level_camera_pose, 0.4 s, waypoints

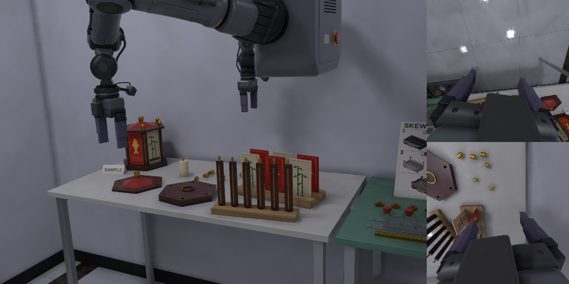R 142 308 1970, 0 100 0, 47 0 89, 94. L -299 268 1236, 0 100 0, -67 0 74, 94. Base. Camera 628, -1 23 97, 100 5 0
R536577743500600500547500589094 L425567559500600500433500574094 B500500500

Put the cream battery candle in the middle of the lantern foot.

R535577742 B500500582
